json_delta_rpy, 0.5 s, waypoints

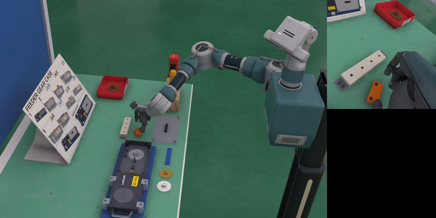R 619 -137 41, 24 11 -97, 39 -92 0, 31, tips 16 15 107, 16 79 108, 6 43 74, -10 40 66, -22 39 59. Base. Camera 400 1291 1236, 6 -79 -60, -99 -10 3

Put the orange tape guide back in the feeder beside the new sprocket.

{"arm": {"position": {"x": -2.3, "y": -0.3, "z": -42.1}, "rotation": {"roll": -0.4, "pitch": -0.2, "yaw": 0.2}, "thumb": {"thumb_x": -0.2, "thumb_y": 0.2, "thumb_z": 0.1}, "index": {"index_x": -0.2, "index_y": 0.3, "index_z": 0.0}, "middle": {"middle_x": 0.0, "middle_y": 0.0, "middle_z": 0.1}, "ring": {"ring_x": -0.1, "ring_y": 0.2, "ring_z": -0.6}, "little": {"little_x": 0.4, "little_y": 0.5, "little_z": -0.8}}, "base": {"forward": 0.2, "left": 0.1, "turn_left": 0.0}}
